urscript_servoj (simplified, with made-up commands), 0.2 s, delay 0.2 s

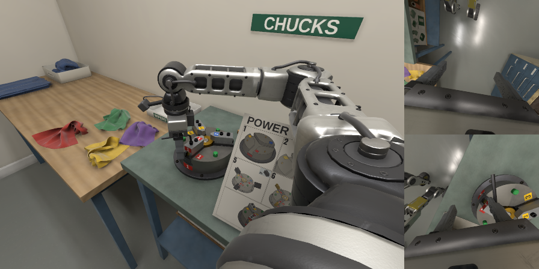R joints 81 74 -80 105 -92 91 -15, 409 -371 1005, 0 0 -100, 71 -70 0, 72. L joints 154 38 -118 95 138 -103 50, 358 189 1307, 0 0 -100, 0 100 0, 110. Torso joints 467. Base. Head -53 36. Camera 94 -69 1357, 49 -65 -58, -79 -61 0
right: servoj([1.4072, 1.2888, -1.4003, 1.8338, -1.6116, 1.5942, -0.2554])
right: rq_move(88)
left: servoj([2.6855, 0.6607, -2.0630, 1.6496, 2.4142, -1.7928, 0.8664])
left: rq_move(0)
set_torso([0.467])
set_base([0.000, 0.000, 0.0000])
set_head([-0.9188, 0.6208])

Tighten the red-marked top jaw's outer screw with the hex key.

right: servoj([1.3871, 1.3804, -1.3819, 1.7180, -1.6115, 1.5825, -0.5755])
left: servoj([2.6867, 0.6620, -2.0627, 1.6509, 2.4149, -1.7931, 0.8668])
set_base([0.000, 0.000, -0.0001])
set_head([-0.9175, 0.6205])
